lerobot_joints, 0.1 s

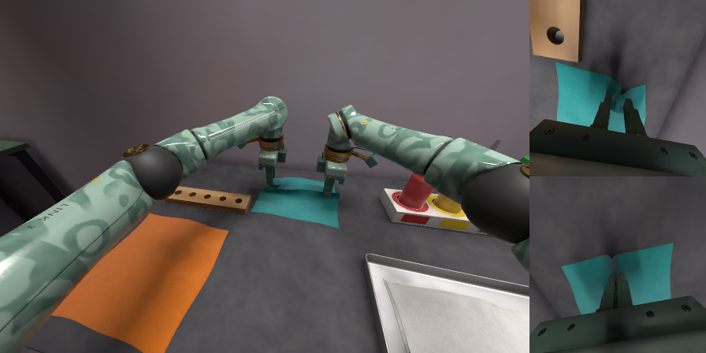R joints 113 5 -98 44 -114 108 95, 676 -87 886, 0 0 -100, -100 4 0, 2. L joints 107 7 -79 48 116 -114 -15, 695 91 904, 13 0 -99, 99 -4 13, 22. Torso joints 184. Base. Camera 226 17 1234, 81 16 -57, 20 -98 0
{"right_j1.pos": 112.7, "right_j2.pos": 5.4, "right_j3.pos": -98.4, "right_j4.pos": 43.9, "right_j5.pos": -114.4, "right_j6.pos": 108.3, "right_j7.pos": 95.4, "right_grip.pos": 2, "left_j1.pos": 106.8, "left_j2.pos": 7.4, "left_j3.pos": -78.9, "left_j4.pos": 48.1, "left_j5.pos": 115.9, "left_j6.pos": -114.1, "left_j7.pos": -14.6, "left_grip.pos": 20, "t1.pos": 184.2, "forward.pos": 0.0, "left.pos": 0.0, "turn_left.pos": 0.0}

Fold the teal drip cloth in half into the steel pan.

{"right_j1.pos": 112.7, "right_j2.pos": 5.4, "right_j3.pos": -98.4, "right_j4.pos": 43.8, "right_j5.pos": -114.4, "right_j6.pos": 108.3, "right_j7.pos": 95.3, "right_grip.pos": 0, "left_j1.pos": 105.9, "left_j2.pos": 10.3, "left_j3.pos": -78.9, "left_j4.pos": 55.1, "left_j5.pos": 107.1, "left_j6.pos": -106.3, "left_j7.pos": -14.6, "left_grip.pos": 14, "t1.pos": 184.2, "forward.pos": 0.2, "left.pos": 0.2, "turn_left.pos": 0.0}
